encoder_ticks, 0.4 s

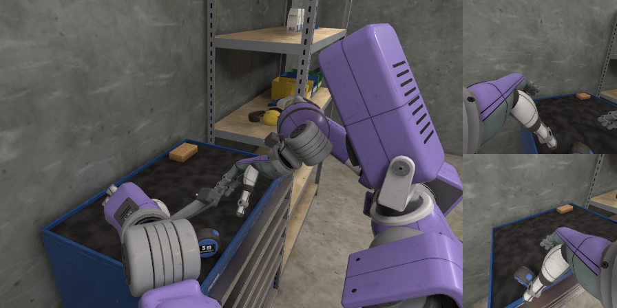R joints 139 26 -75 133 71 -106 156, 433 17 1098, 33 52 -79, 76 -64 -11, 96, tips 15 -12 123, 21 106 124, 4 106 125, -13 107 122. L joints 80 72 -11 120 94 -58 47, 492 205 1171, 22 -70 -68, -93 5 -35, 96, tips 15 12 123, 21 -106 124, 4 -106 125, -13 -107 122. Torso joints 358. Camera 191 549 1497, 37 -82 -44, -90 -43 3
3628,2343,1191,3559,2857,840,3825,96,15,-12,123,21,106,124,4,106,125,-13,107,122,2953,2863,1919,3417,3114,1383,2587,96,15,12,123,21,-106,124,4,-106,125,-13,-107,122,358

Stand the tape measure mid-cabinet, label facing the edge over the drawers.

3632,2331,1186,3559,2854,832,3826,96,15,-12,123,21,106,124,4,106,125,-13,107,122,2953,2864,1920,3417,3114,1383,2587,96,15,12,123,21,-106,124,4,-106,125,-13,-107,122,358
